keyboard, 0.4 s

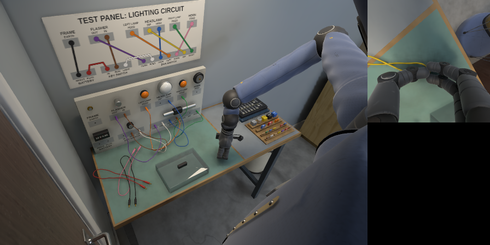R 233 901 726, 0 100 0, -18 0 -98, 0, tips 0 -10 159, 15 4 160, -15 5 160. Base. Camera 912, 2 68 74, 100 -3 0

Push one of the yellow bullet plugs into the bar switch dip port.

> a1 f1 s1 z39 thumb 0 -29 5 index 0 29 2 middle 0 31 2
